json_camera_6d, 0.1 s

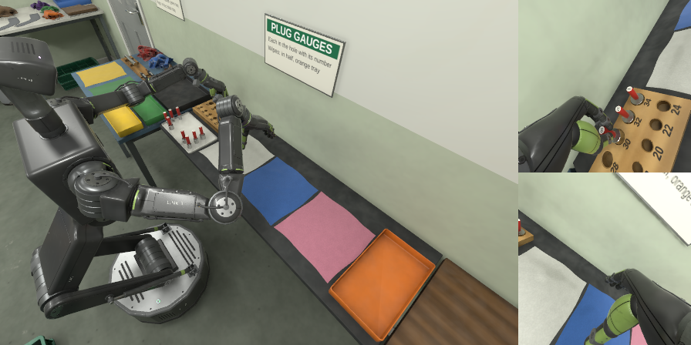R -14 -124 925, 1 66 75, 77 -49 41, 96, tips 15 -12 123, 21 106 124, 4 106 125, -13 107 122, -28 104 102. L -200 -361 1259, 4 64 77, -98 16 -9, 4, tips 16 -37 124, 24 -53 125, 7 -60 126, -10 -43 56, -22 -42 51. Base. Camera 794, -1 -66 -75
{"right": {"position": [-0.014, -0.124, 0.925], "rotation": [-0.641, -0.572, 0.511, 0.767, -0.489, 0.415], "gripper": 0.096, "thumb": [0.015, -0.012, 0.123], "index": [0.021, 0.106, 0.124], "middle": [0.004, 0.106, 0.125], "ring": [-0.013, 0.107, 0.122], "little": [-0.028, 0.104, 0.102]}, "left": {"position": [-0.200, -0.361, 1.259], "rotation": [0.179, 0.752, -0.634, -0.983, 0.160, -0.088], "gripper": 0.004, "thumb": [0.016, -0.037, 0.124], "index": [0.024, -0.053, 0.125], "middle": [0.007, -0.060, 0.126], "ring": [-0.010, -0.043, 0.056], "little": [-0.022, -0.042, 0.051]}, "base": [0.000, 0.000, 0.000]}

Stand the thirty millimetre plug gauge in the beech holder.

{"right": {"position": [-0.014, -0.124, 0.925], "rotation": [-0.641, -0.572, 0.511, 0.767, -0.490, 0.414], "gripper": 0.096, "thumb": [0.015, -0.012, 0.123], "index": [0.021, 0.106, 0.124], "middle": [0.004, 0.106, 0.125], "ring": [-0.013, 0.107, 0.122], "little": [-0.028, 0.104, 0.102]}, "left": {"position": [-0.200, -0.358, 1.262], "rotation": [0.179, 0.752, -0.634, -0.983, 0.159, -0.088], "gripper": 0.000, "thumb": [0.015, -0.057, 0.116], "index": [0.022, -0.047, 0.122], "middle": [0.005, -0.044, 0.118], "ring": [-0.010, -0.043, 0.056], "little": [-0.022, -0.042, 0.051]}, "base": [0.000, 0.000, 0.000]}
